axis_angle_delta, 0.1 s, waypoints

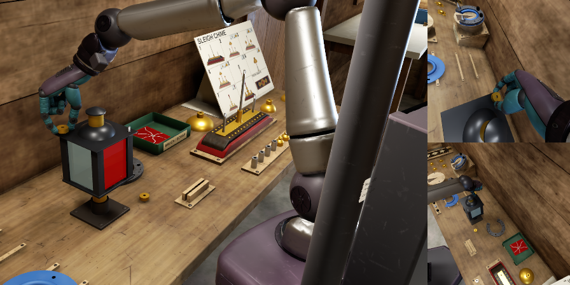R 545 265 232, -1 0 -100, 49 87 0, 7, tips 7 31 125, 23 60 125, 7 45 70, -10 42 61, -21 40 56. Camera -295 596 665, 65 -60 -46, -64 -76 8

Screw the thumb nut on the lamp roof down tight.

position: 0.0 0.0 0.0; rotation: -0.01 0.03 -1.00 0.3; gripper: 0.0; thumb: 1.1 0.9 -0.3; index: -0.6 -0.8 -0.3; middle: 0.0 0.0 -0.1; ring: 0.0 0.0 0.0; little: 0.0 0.0 0.0
